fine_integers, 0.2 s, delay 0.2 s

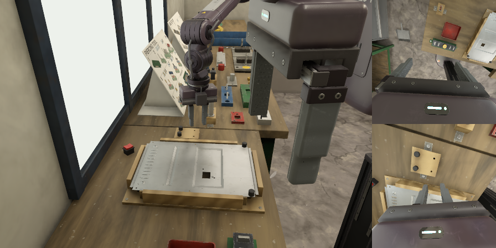R 398 -274 940, 0 0 -100, -99 -15 0, 31. L 389 323 1249, 0 0 -100, 0 -100 0, 110. Base. Camera 493 560 1391, -6 -87 -48, -100 7 -1
39844,-27399,93991,-23796,20441,11,3122,38925,32283,124903,31410,10,-39,11000,0,0,0

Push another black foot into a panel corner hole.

45404,-30672,91921,-23793,20441,-47,3122,38934,32269,124884,31409,11,-27,11000,4,6,1
